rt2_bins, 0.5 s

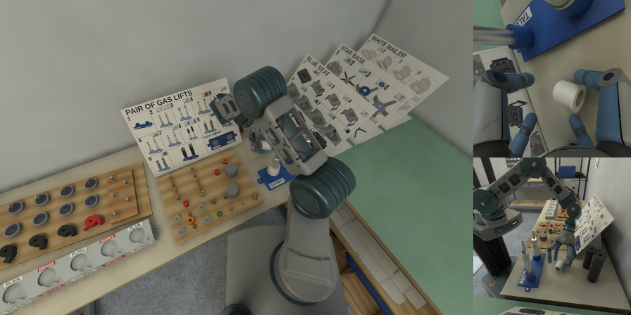R 579 31 64, 6 -61 -79, 65 62 -43, 87, tips 0 -51 157, 58 0 158, 0 56 158, -50 0 157. Base. Head 1 57. Camera 10 165 788, 55 1 -84, 2 -100 0

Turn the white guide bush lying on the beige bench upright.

0 128 128 188 172 135 98 124 128 128 128 124 128 128 128 127 128 128 128 128 128 128 128 128 128
